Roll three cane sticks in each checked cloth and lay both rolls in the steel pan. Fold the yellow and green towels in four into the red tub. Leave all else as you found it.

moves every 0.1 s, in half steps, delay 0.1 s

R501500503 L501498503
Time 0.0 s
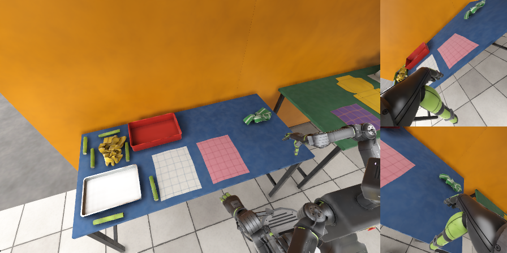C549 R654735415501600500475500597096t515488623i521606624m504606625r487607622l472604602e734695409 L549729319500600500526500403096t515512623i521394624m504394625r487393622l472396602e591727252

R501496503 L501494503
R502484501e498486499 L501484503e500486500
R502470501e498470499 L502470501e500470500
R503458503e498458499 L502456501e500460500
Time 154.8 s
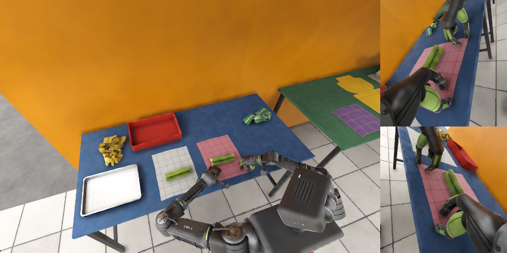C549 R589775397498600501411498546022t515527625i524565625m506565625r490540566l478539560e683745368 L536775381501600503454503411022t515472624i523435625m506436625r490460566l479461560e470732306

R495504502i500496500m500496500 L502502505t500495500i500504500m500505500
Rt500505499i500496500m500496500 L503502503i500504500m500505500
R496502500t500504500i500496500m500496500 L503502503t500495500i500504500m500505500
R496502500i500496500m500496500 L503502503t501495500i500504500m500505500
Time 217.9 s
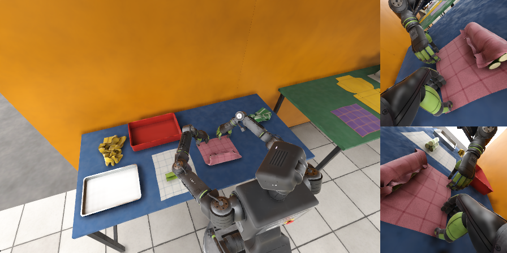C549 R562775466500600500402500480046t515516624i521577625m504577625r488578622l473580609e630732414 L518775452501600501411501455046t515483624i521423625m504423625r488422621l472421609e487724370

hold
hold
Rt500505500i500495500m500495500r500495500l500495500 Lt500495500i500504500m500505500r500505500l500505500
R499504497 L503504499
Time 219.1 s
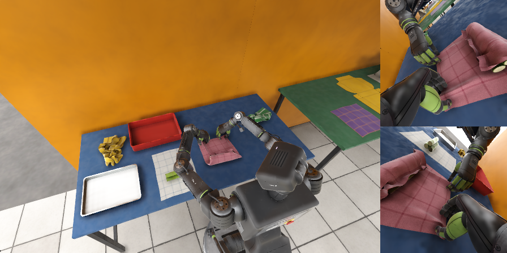C549 R560775465500600500402500481028t514521625i521564626m504565625r488565622l472567609e628731414 L521775453500600500411500455029t514478625i521434625m504435625r488435621l472434609e489724371

R491506495t501507500i500494500m500495500r500495500l500495500 L508504501t501494500i500504500m500505500l500505500
R493506495t501507500i500494500m500495500r500495500l500495500 L508504501t501493500i500504500m500505500r500505500l500506500
R495506496t500508500i500494500m500495500r500495500l500495500 L508504501t500493499i500504500m500505500r500505500l500506500
R493506495t500508500i500494500m500495500r500495500l500495500 L508504501t500492499i500504500m500505500r500505500l501506500
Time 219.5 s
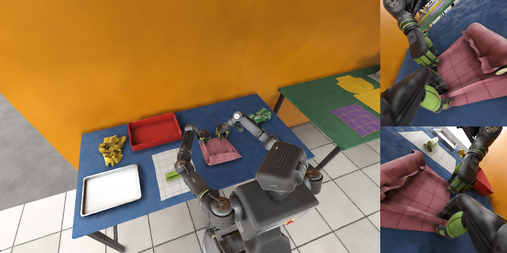C549 R558775465500600500402500481016t515526625i521556626m504558625r488558622l472560609e626731414 L523775454500600500411500455019t515474625i521439625m504442625r488441621l472441609e490723372

R493506495t500508499i500494499m500495500r500495500l500495500 L508504501t500493499i500504500m500505500r500505500l501506500
R493506495t500509499i500494499m500495500r500495500l500495500 L506504500t500494500i500504500m500505500r500505500l501506500
R493506495t500508499i500494499m500495500r500495500l500495500 L508504501t500495500i500504500m500505500r500505500l500506500
R493504495t500507500m500495500r500494500l501495500 L508504501t500495500i500504500m500505500r500505500
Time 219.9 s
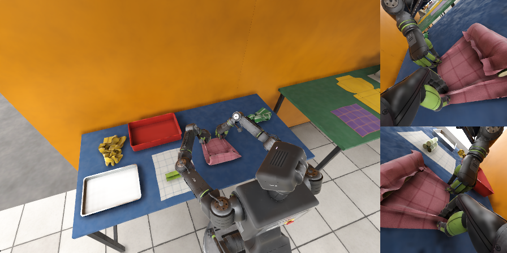C549 R557775465500600500402500481003t515533625i521550625m504553625r488553622l472554609e625731414 L524775454500600501411501455009t515469625i521443625m504447625r488446622l473448610e491724372

R493506495t500506500m500495500r500495500l501495500 L508504501t500493500i500504500m500505500r500505500
Rt500507500m500496500 Lt500493500i500504500m500504500r500505500
Rt501510497i500496498m500498499 L503504499t501492500i500504500
Rt502521492i499491496m500495497 Lt501491499i500505500
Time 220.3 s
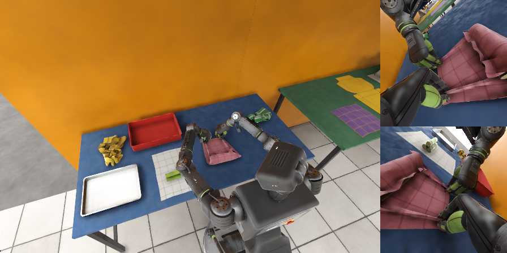C549 R556775465500600500402500481000t514535626i521548625m504548626r488547622l473549609e624731414 L525775455500600501411501455000t514465625i521448625m504453625r488452622l472451609e492723373

R499506497t504532486i498486493m501492495 Lt500491499i500505499
Rt504534485i497486493m501492496 Lt500490499
Lt501489497m500503499
Lt502478492i499510496m501505497
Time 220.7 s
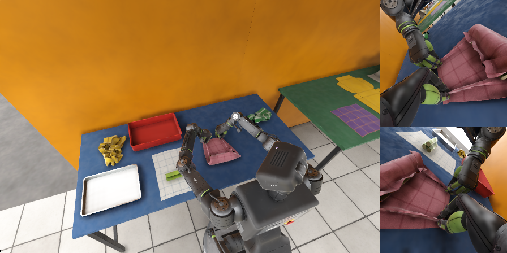C549 R555775465500600500402500481000t514537625i522547625m504548625r488547622l473549609e624731414 L525775455500600501411501455000t515463627i521450626m504452626r488453622l472451609e492723373

Lt503468485i498516493m501508495
R501504496 Lt504466484i498517492m501509495
R501502496 L501502496
R502498494 L502498494
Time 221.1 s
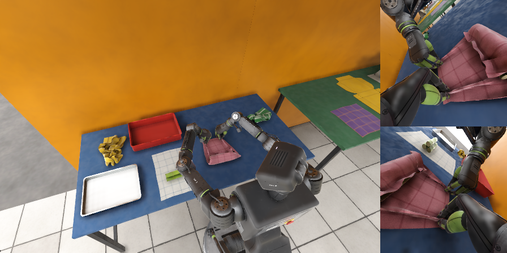C549 R555775465500600500402500481000t515538625i523548625m504548625r488547622l473549609e624731414 L525775455500600501410501455000t515461626i522450626m503454625r488453622l472451609e492723373

R502490494 L502490494
R500484494 L502484494
R501478492 L505478493
R501478492 L505478493
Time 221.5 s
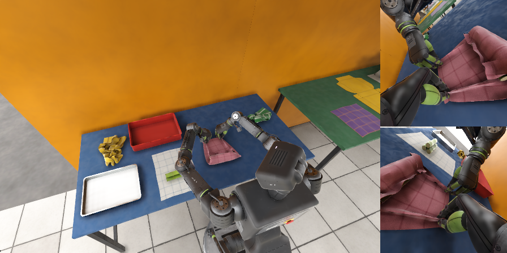C549 R555773464500600500402500481000t515538625i523548625m504548625r488547622l473549609e625731414 L525773454501600500410501455000t515461626i522450626m502454625r488453622l472451609e491723373

R500480494 L504480495
R500484496 L501484496
R500488496 L501488496
R500490496 L501490496
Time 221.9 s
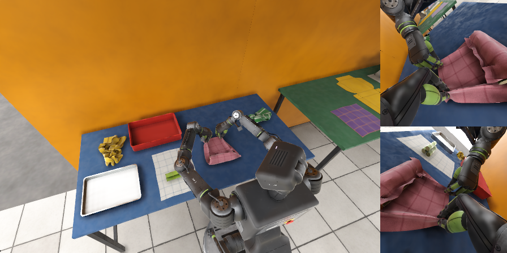C549 R555770463500600500402500481000t515538625i523548625m504548625r488547622l473549609e626730415 L526769454501600500411501455000t515461626i522450626m502454625r488453622l472451609e489722372

hold
hold
hold
R502490494502500501500 L503492493502500501500
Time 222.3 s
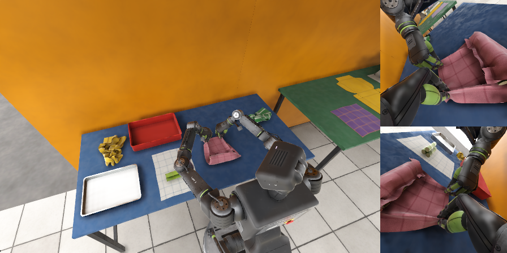C549 R555769463500600500402500481000t515538625i523548625m504548625r488547622l473549609e626730415 L526769454501600500411501455000t515461626i522450626m502454625r488453622l472451609e489721372

R504480491504500501500 L504484489504502501500
R507472483507500503500 L504476484506502502500
R508466480509500504500 L505468481507502503500
R509464478509500504500 L507466477509502504500
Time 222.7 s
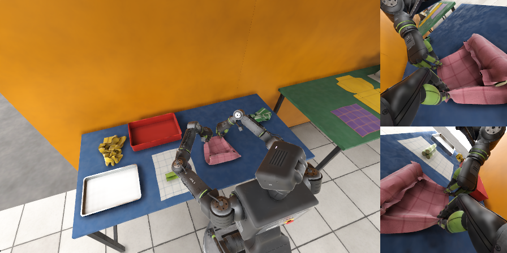C549 R556765461498600504402499480000t515538625i523548625m504548625r488547622l473549609e629731415 L526765451499600504410501456000t515461626i522450626m502454625r488453622l472451609e486721370

R507464477509500504500 L507468477509502504500
R508466475510502502500 L508472475509502504500
R508468473510502502500 L510472474509502504500
R511468472509500504500 L508472473509502504500
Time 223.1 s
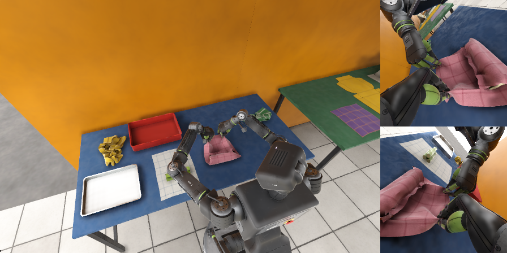C549 R557758456496599512402499481000t515538625i523548625m504548625r488547622l473549609e636732414 L528759447496599511409501458000t515461626i522450626m502454625r488453622l472451609e480720366

R512470470509500504500 L509474471510502502500e474486479
R510474468509500504500 L510476469510502502500e476490480
R510476468507500503500 L510478469507502503500
R510476468507500503500 L510478469507500503500
